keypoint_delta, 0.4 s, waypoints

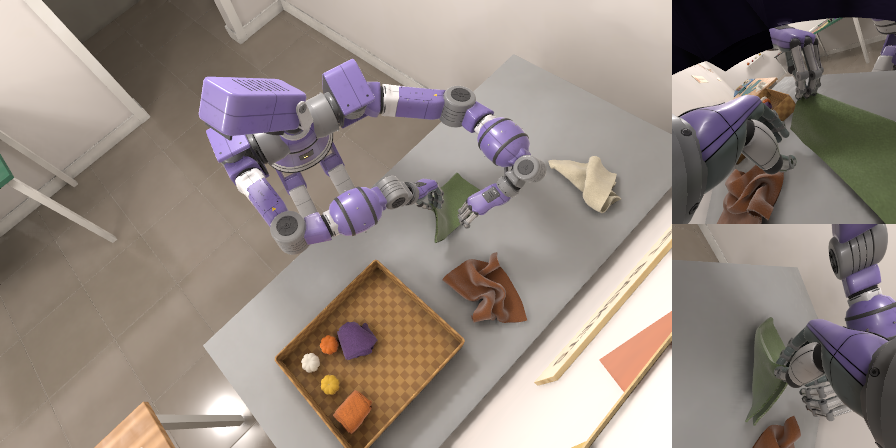R 69 1164 587, 32 91 -25, 55 4 84, 0, tips 19 43 122, 21 59 126, 5 57 125, -13 52 122. L 182 1181 550, -26 96 -12, 88 28 39, 31, tips 15 -24 124, 21 -70 125, 4 -70 125, -12 -70 122. Base. Camera 1311, -17 89 42, 98 19 0

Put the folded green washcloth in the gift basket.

R492504504514491487514494497t499514494i499487495m500494497r500500500 L492502486508501507496501512t500499500m500500500r500500500 B500500500
